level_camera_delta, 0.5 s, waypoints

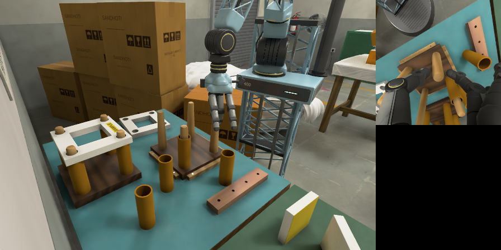R 110 377 777, 0 100 -6, 14 -6 -99, 38, tips 0 -31 176, 30 124 157, 0 30 178, -30 124 157. Base. Camera 1453, 0 47 88, 100 0 0

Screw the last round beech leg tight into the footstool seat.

R500500500500400500498t500502500i500499501m500498500r500499501 B500500500
